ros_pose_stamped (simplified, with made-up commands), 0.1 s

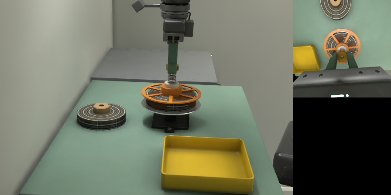R 422 208 148, 0 0 -100, 35 -94 0, 29. Camera 45 1160 441, 40 -85 -34, -90 -43 2
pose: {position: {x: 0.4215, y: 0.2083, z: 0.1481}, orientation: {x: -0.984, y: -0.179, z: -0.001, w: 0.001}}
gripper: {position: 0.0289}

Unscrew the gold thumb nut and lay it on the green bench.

pose: {position: {x: 0.4221, y: 0.2081, z: 0.1486}, orientation: {x: -0.975, y: -0.222, z: -0.001, w: 0.000}}
gripper: {position: 0.0000}
